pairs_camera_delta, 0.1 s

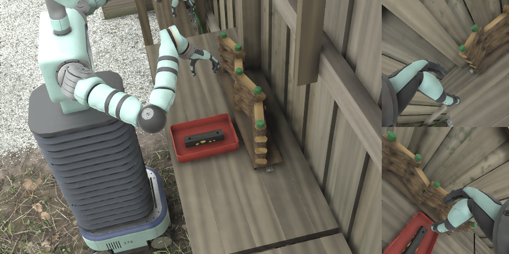R 49 -202 1710, 11 69 72, 97 -22 6, 60, tips 12 3 104, 20 76 105, 6 76 105. L -30 -477 1988, 11 69 71, -97 22 -6, 60, tips 12 -3 105, 20 -76 105, 5 -76 105. Base. Camera 1372, -11 -69 -72

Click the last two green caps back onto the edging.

done
